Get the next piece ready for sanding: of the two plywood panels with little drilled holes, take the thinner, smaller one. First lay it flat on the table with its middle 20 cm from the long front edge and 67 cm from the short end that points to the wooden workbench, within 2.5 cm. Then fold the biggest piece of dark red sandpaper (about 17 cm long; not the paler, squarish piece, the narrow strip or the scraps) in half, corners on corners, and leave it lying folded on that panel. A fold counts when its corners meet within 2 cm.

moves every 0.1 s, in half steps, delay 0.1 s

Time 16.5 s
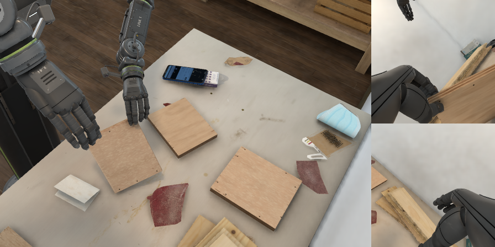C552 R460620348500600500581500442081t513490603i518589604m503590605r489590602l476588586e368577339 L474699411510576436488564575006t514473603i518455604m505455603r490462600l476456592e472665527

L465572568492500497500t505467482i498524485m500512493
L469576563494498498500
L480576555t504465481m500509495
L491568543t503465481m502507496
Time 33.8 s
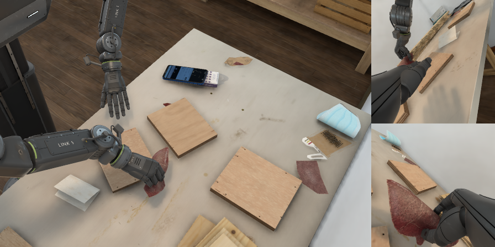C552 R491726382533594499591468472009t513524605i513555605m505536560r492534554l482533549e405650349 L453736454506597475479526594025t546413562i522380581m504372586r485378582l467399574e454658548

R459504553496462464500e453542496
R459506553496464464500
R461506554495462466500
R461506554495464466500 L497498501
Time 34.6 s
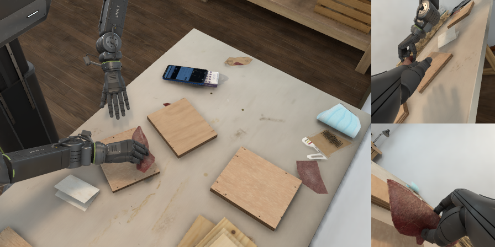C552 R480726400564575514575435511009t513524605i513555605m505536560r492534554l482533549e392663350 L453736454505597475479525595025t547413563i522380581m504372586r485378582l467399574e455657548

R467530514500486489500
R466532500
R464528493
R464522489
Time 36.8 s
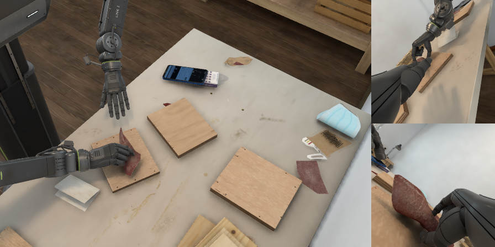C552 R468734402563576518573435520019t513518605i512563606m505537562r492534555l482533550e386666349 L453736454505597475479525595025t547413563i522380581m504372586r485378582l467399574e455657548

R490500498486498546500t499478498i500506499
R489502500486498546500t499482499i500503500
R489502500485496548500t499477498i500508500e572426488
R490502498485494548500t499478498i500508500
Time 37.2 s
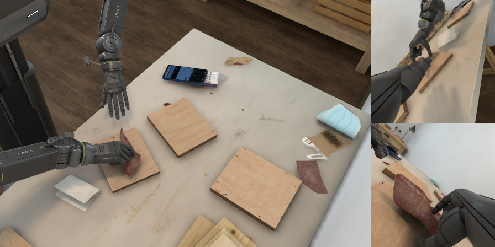C552 R467734401541590512587457525031t513509604i512569605m505537562r492534555l482533550e389659345 L453736454505597475479525595025t547413563i522380581m504372586r485378582l467399574e455657548

R491502497483492547500t500476496i501511499
R491500495484490545500t500480495i501510499e584416515
R494496494483486543500t500488496i501509499e577418521
R495492492483480541500t500506502i501508499e576418530
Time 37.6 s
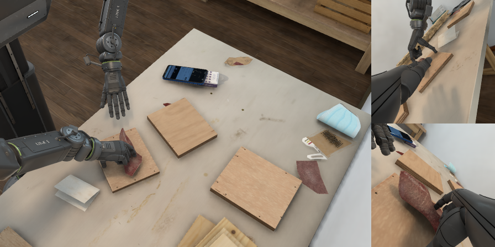C552 R465735401516599505593483532062t512485601i513582604m505537562r492534555l482533550e403646345 L453736454505597475479525595025t547413563i522380581m504372586r485378582l467399574e455658548

R496492492485474537500t500512504e573418535
R499492491485468531500t500510504i500504500e575416546
R502492488486464527500e570420553
R503492486485460524500i500500501e561434554
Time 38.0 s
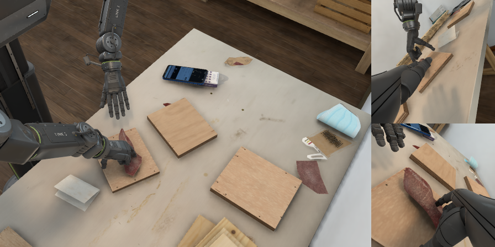C552 R463734399496600498589505546057t512494604i513590603m505537562r492534555l482533550e415633350 L453736454505597475479525595025t547413563i522380581m504372586r485378582l467399574e454657548

R504492484487460519500t501498500i500500499e541456540
R503494486489462513500t501496499i500501499e526476528
R502494490493466508500e515484518
R500498489494472506500e509492512
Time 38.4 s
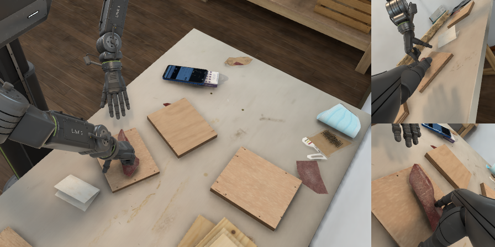C552 R464733396486598488575518564058t513491604i513588604m505537562r492534555l482533550e422625356 L453736454505597475479525595025t547413563i522380581m504372586r485378582l467399574e455657548

R498498493497482503500t500498499i500504498e501496503
R496500494
R495498496500496500500i499505498
hold
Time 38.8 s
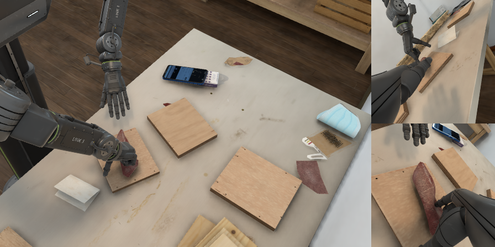C552 R464733395486598485568521571061t513489603i513588604m505537562r492534555l482533550e423624357 L453736454505597475479525595025t547413563i522380581m504372586r485378582l467399574e454657548

hold
hold
Ri500499500
hold
Ri501498501
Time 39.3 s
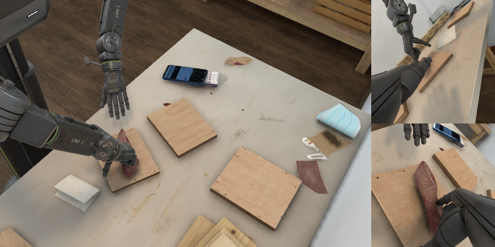C552 R464733394486598485567521571063t513489603i512592602m505537562r492534555l482533550e423624357 L453736454505597475479525595025t547413563i522380581m504372586r485378582l467399574e454657548

hold
R495500502
hold
hold
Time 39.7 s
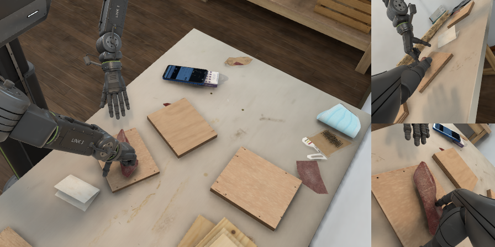C552 R464733394486598485567521571062t513489603i513590604m505537562r492534555l482533550e423624357 L453736454505597475479525595025t547413563i522380581m504372586r485378582l467399574e454657548

Ri500499500
hold
hold
hold
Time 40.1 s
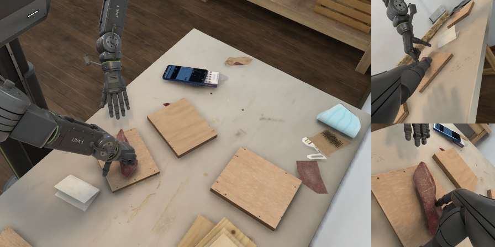C552 R464733395486598485567521571061t513489603i513589604m505537562r492534555l482533550e423624357 L453736454505597475479525595025t547413563i522380581m504372586r485378582l467399574e454657548

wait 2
Ri500499500
hold
Ri500498500
Ri500497501
Ri500496501
Ri500495502
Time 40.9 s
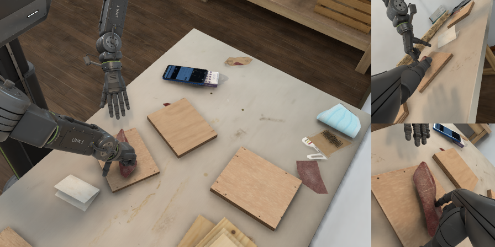C552 R464733395486598485567521571061t513489603i513587604m505537562r492534555l482533550e423624357 L453736454505597475479525595025t547413563i522380581m504372586r485378582l467399574e454657548

Ri500495502
Ri500495501
Ri500496501
hold
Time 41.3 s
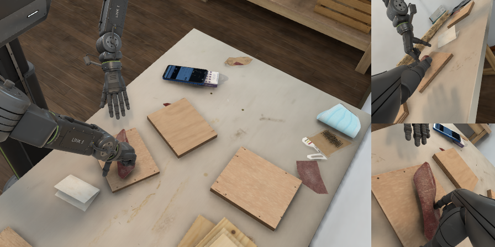C552 R464733395486598485567521571058t513489603i513582606m505537562r492534555l482533550e423624357 L453736454505597475479525595025t547413563i522380581m504372586r485378582l467399574e454657548

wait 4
Ri500501500
hold
Ri500501499
Ri500501499
Ri500502499
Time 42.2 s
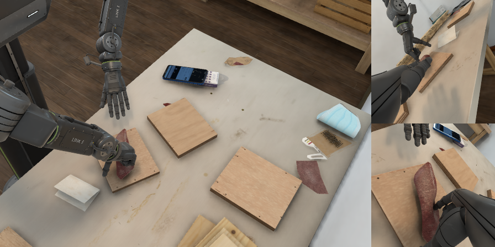C552 R464733395486598485567521571057t513489603i513580606m505537562r492534555l482533550e423624357 L453736454505597475479525595025t547413563i522380581m504372586r485378582l467399574e454657548

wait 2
Ri500499500
hold
Ri500498501
Ri500498501
hold
Ri500498500
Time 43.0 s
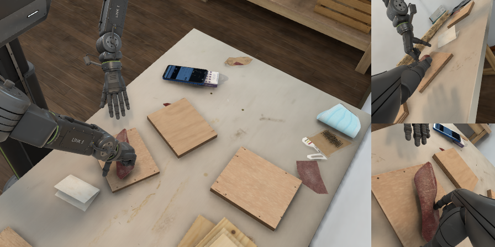C552 R464733395486598485567521571057t513489603i513581606m505537562r492534555l482533550e423624357 L453736454505597475479525595025t547413563i522380581m504372586r485378582l467399574e454657548

Ri500499500
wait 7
Ri501501500
hold
hold
hold
hold
hold
Ri499500500
hold
hold
hold
hold
hold
hold
Ri500501500
hold
hold
hold
hold
Ri501501500
hold
hold
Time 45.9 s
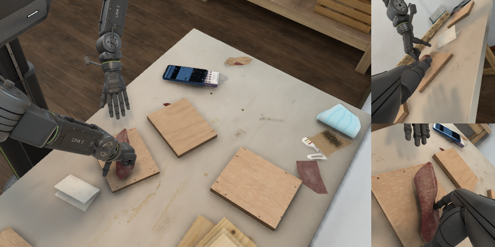C552 R464733395486598485567521571058t513489603i513581606m505537562r492534555l482533550e423624357 L453736454505597475479525595025t547413563i522380581m504372586r485378582l467399574e454657548

hold
Ri500501499
hold
hold
Ri499501500
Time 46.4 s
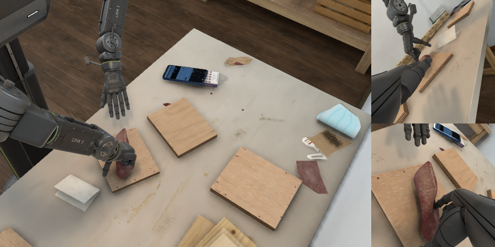C552 R464733395486598485567521571058t513489603i514583605m505537562r492534555l482533550e423624357 L453736454505597475479525595025t547413563i522380581m504372586r485378582l467399574e454657548

Ri499499500
hold
Ri500498501
Ri500498501
hold
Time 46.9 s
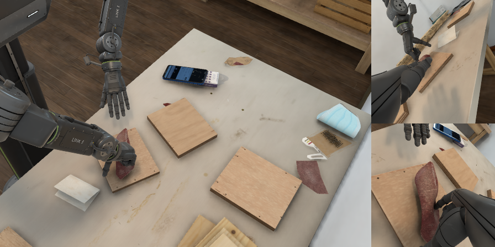C552 R464733395486598485567521571058t513489603i513582605m505537562r492534555l482533550e423624357 L453736454505597475479525595025t547413563i522380581m504372586r485378582l467399574e454657548

hold
hold
Ri501500500
hold
hold
Ri500501500
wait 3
Ri500501500
Ri500501499
hold
Ri500501499
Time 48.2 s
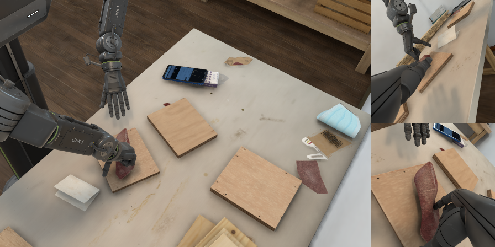C552 R464733395486598485567521571058t513489603i513582606m505537562r492534555l482533550e423624357 L453736454505597475479525595025t547413563i522380581m504372586r485378582l467399574e454657548

hold
hold
Ri500499501
Ri500498501
Ri500497501
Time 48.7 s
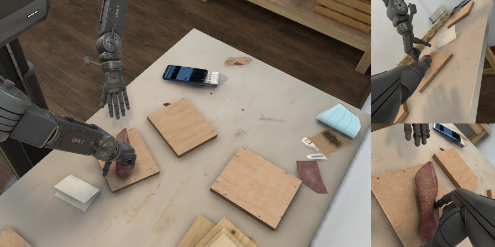C552 R464733395486598485567521571058t513489603i513583605m505537562r492534555l482533550e423624357 L453736454505597475479525595025t547413563i522380581m504372586r485378582l467399574e454657548

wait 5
Ri500501500
hold
hold
hold
Ri500501499
Ri499501499
Ri499502499
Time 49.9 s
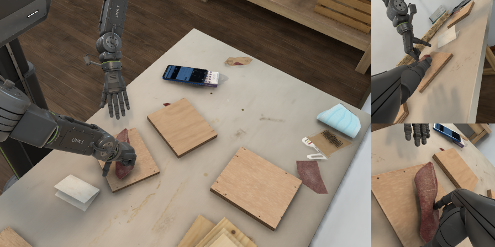C552 R464733395486598485567521571057t513489603i513581606m505537562r492534555l482533550e423624357 L453736454505597475479525595025t547413563i522380581m504372586r485378582l467399574e454657548

hold
Ri500500501
hold
Ri501498500
hold
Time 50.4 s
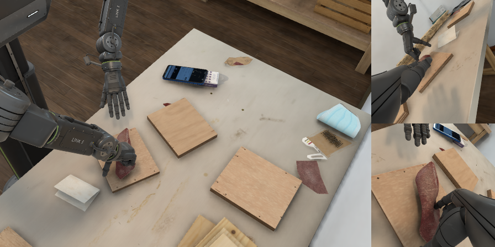C552 R464733395486598485567521571058t513489603i512583606m505537562r492534555l482533550e423624357 L453736454505597475479525595025t547413563i522380581m504372586r485378582l467399574e454657548

Ri501501499
hold
hold
Ri500500501
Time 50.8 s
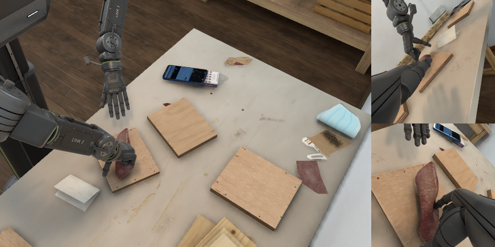C552 R464733395486598485567521571058t513489603i513582605m505537562r492534555l482533550e423624357 L453736454505597475479525595025t547413563i522380581m504372586r485378582l467399574e454657548

Ri500499501
Ri500498500
hold
hold
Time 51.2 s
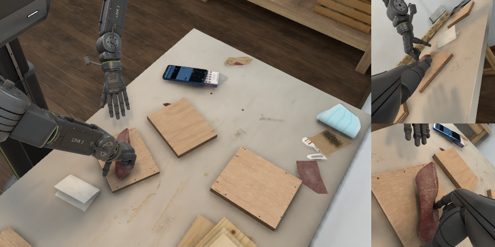C552 R464733395486598485567521571057t513489603i513581606m505537562r492534555l482533550e423624357 L453736454505597475479525595025t547413563i522380581m504372586r485378582l467399574e454657548

Ri500501500
hold
Ri500499500
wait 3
Ri500499501
hold
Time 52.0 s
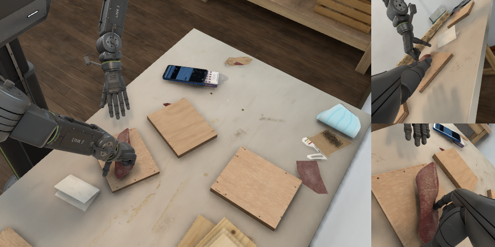C552 R464733395486598485567521571057t513489603i513580605m505537562r492534555l482533550e423624357 L453736454505597475479525595025t547413563i522380581m504372586r485378582l467399574e454657548

hold
hold
hold
Ri500501499
hold
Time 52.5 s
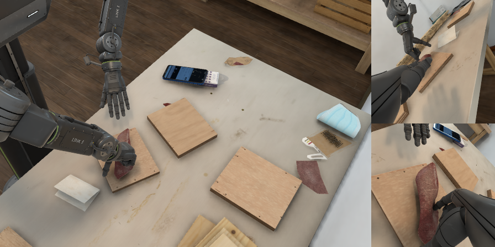C552 R464733395486598485567521571057t513489603i513579606m505537562r492534555l482533550e423624357 L453736454505597475479525595025t547413563i522380581m504372586r485378582l467399574e454657548

Ri500502499
hold
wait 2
Ri500499501
hold
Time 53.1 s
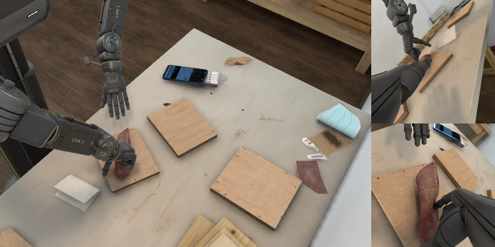C552 R464733395486598485567521571058t513489603i513581605m505537562r492534555l482533550e423624357 L453736454505597475479525595025t547413563i522380581m504372586r485378582l467399574e454657548

Ri500498501
hold
hold
Ri500501499
hold
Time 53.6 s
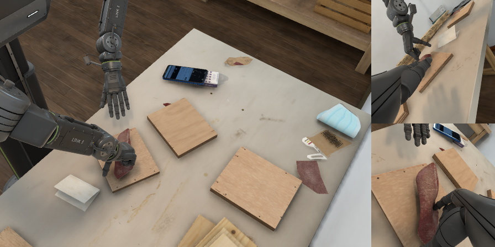C552 R464733395486598485567521571057t513489603i513579606m505537562r492534555l482533550e423624357 L453736454505597475479525595025t547413563i522380581m504372586r485378582l467399574e454657548

Ri500503499
hold
hold
Ri499500500 L505496491499508504500
L514490478497516508500
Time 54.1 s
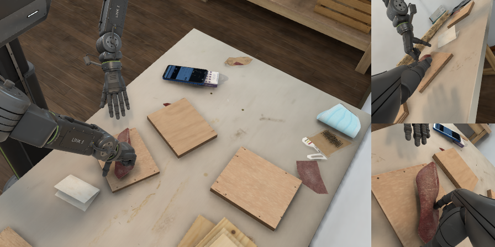C552 R464733395486598485567521571058t513489603i513582605m505537562r492534555l482533550e423624357 L453736454505597475479525595025t547413563i522380581m504372586r485378582l467399574e454657548

Ri500499500 L528486457494526511500
Ri500499500 L534484440493532514500
Ri501499500 L535490427493532514500
L530498417493526512500
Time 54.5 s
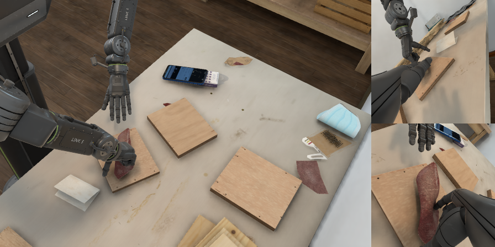C552 R464733395486598485567521571058t513489603i512581605m505537562r492534555l482533550e423624357 L456734449499596473487526596025t547413563i522380581m504372586r485378582l467399574e464656543

Ri501499501 L521506412494520511500
Ri500499501 L515508410495518509500
Ri500498501 L511510421497514508500
L509512435498510506500
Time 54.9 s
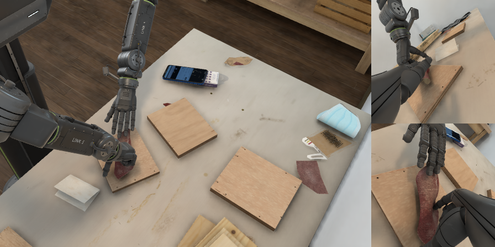C552 R464733395486598485567521571057t513489603i513580606m505537562r492534555l482533550e423624357 L460735433487595470501530595025t547413563i522380581m504372586r485378582l467399574e477658528

Ri500500499 L505516451499506502500
Ri500501499 L501518462
Ri500502499e496510494 L496518475
R493498502i500502500 L492514487
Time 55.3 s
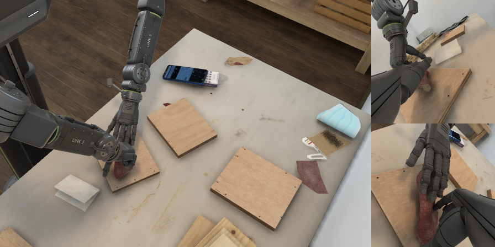C552 R464733395486598485567521571057t513489603i513579606m505537562r492534555l482533550e423624357 L461738424483594470505531595025t547413563i522380581m504372586r485378582l467399574e482660518

R491498501e486514484 L489512496500500500500
R489496500e486510484 L485508499
R485494501i500499500e483512481 L481508500
R483492500i500505499e483510481 L477508498
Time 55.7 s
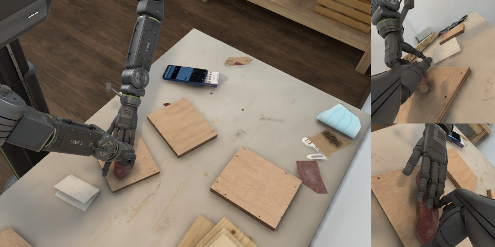C552 R463733395486598485567521571058t513489603i513581606m505537562r492534555l482533550e421626355 L460740422483594470505531595025t547413563i522380581m504371586r485378582l467399574e481662516

R481492500i500507498e478510477 L477508498
R483492500i500507498e480512480 L479508499
R485494501i500504499e483510483 L481508500
R487496502e484512486 L483506500
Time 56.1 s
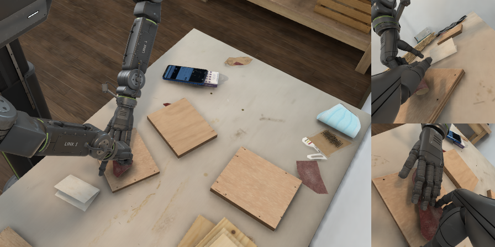C552 R461732395486598485567521571061t513489603i513587604m505537562r492534555l482533550e418627351 L457741422483594470505531595025t547413563i522380581m504371586r485378582l467399574e479665516

R489498500e487512489
L491502501
hold
hold
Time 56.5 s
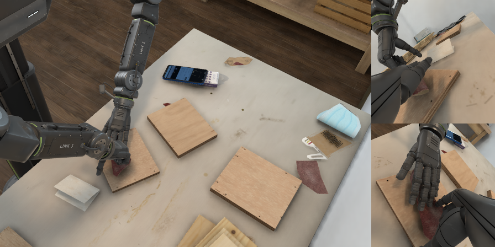C552 R460731395486598485567521571061t513489603i513589604m505537562r492534555l482533550e415629349 L455742422483594470505531595025t547413563i522380581m504371586r485378582l467399574e477666516

hold
R493500502 L496502501498500499500
R491502501e493510495 L492504499
R487502502e483516488 L487508500497500497500
R485504499e481520487 L485508499r500501500
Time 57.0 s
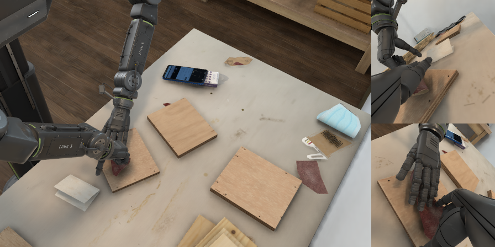C552 R459731395486598485567521571061t513489603i513589604m505537562r492534555l482533550e414629348 L454743422483594470505532595025t547413563i522380581m504371586r485378582l467398574e477667517

R484506498e479520486 L484510498498498495500
R485506499e483520489 L486512497498498495500
R485506501e484522492 L487514500498498495500l500501501
R489506502e484520492 L489514500498498495500l499498498
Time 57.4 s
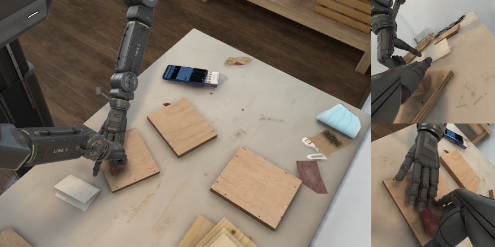C552 R457732394486598485567521571061t513489603i513589604m505537562r492534555l482533550e411633346 L452745422486594468505533594025t547413563i522380581m504371586r485379581l467398574e473670518

Re491514497 Lr501501501
L494506500499498497500l499497496
Lr501501502l500500499
hold
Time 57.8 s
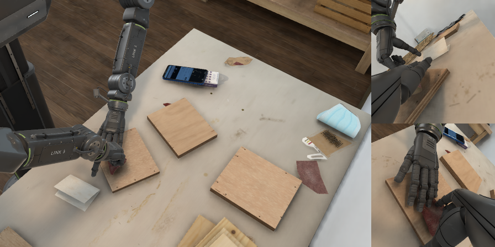C552 R456733395486598485567521571061t513489603i513589604m505537562r492534555l482533550e409635345 L451746422488593467505534594025t547413563i522380581m504371586r485378581l466397572e470672518

Lr500501502l500501500
Ll500498497
hold
hold
L498498499
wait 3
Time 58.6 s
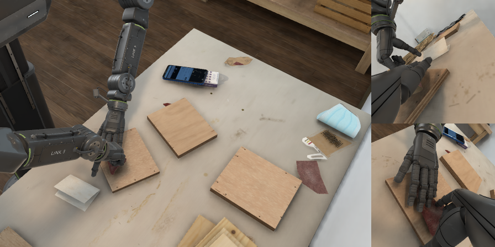C552 R456733395486598485567521571061t513489603i513589604m505537562r492534555l482533550e409635345 L451746421488593467505534594025t547413563i522380581m504371586r485379582l467399574e469672519

R496502501e496508499 L496504499498502499500
R496506501e494518500 L496510499
R496510501e490520498 L496514499
R498510499e488520498 L496516501497500501500
R498508499 L496516501r500501501
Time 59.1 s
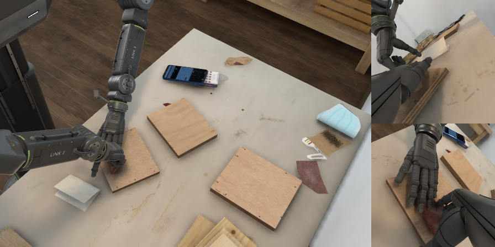C552 R456734395486598485567521571061t513489603i513589604m505537562r492534555l482533550e408637345 L451747421488593466505535593025t547413563i522380581m504371586r485378582l467399574e469673518

R498506499 L496516499497500501500
L498516499498500499500
L498514499
L498512499500500500500r500503504l499501500
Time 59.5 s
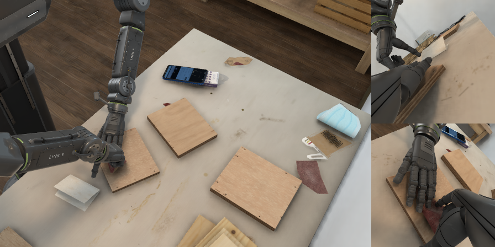C552 R456735395486598485567520571061t513489603i513589604m505537562r492534555l482533550e407639345 L451749421487592463505538593026t547413563i522380581m504370584r485377580l467398573e466675518

Lm499502503r500504505l499500500
Ll499500499
Lm499503504r501505505l499500498
Lr501505506l499500498
